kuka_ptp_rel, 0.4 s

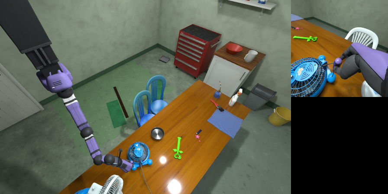R joints 9 38 57 -58 -51 49, 640 97 993, -13 43 -89, 98 19 -5, 2, tips 16 31 121, 16 63 122, 7 32 70, -8 28 65, -17 31 56. Torso joints 409. Base. Camera 967 -40 2238, -48 44 -76, 68 73 0

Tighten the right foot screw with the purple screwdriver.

PTP_REL {A1 0.94, A2 7.75, A3 -15.83, A4 -3.93, A5 4.53, A6 -12.26}
GRIP(0.0)
